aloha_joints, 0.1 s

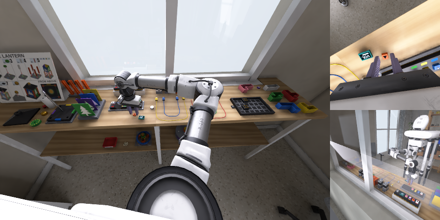R joints 21 98 -91 106 -82 86 -93, 648 264 25, -1 0 -100, 3 100 0, 29. Torso joints 585. Base. Camera 248 12 525, 66 10 -74, 16 -99 0
[0.360, 1.711, -1.590, 1.856, -1.432, 1.510, -1.622, 0.27, 0.585, 0.000, 0.000, 0.000]

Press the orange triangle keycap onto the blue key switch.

[0.359, 1.697, -1.610, 1.860, -1.453, 1.493, -1.621, 0.27, 0.585, 0.000, 0.000, 0.000]
